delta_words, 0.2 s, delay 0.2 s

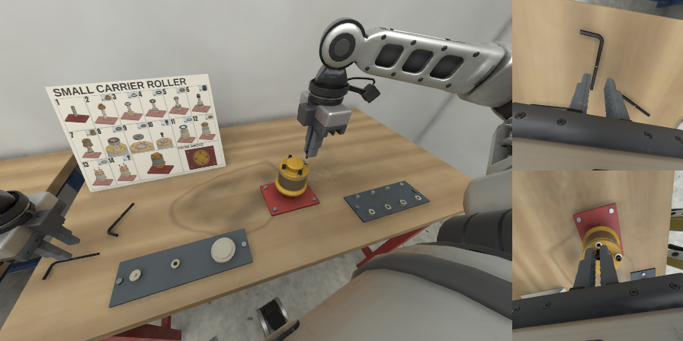R 133 254 332, 0 100 -1, 26 0 -97, 8. L -405 373 145, 0 100 0, -20 0 98, 22. Base. Camera 421, 0 70 72, 100 0 0

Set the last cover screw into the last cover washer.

R right 1 down 10 tipaway 0 close 8 L right 0 B500500500
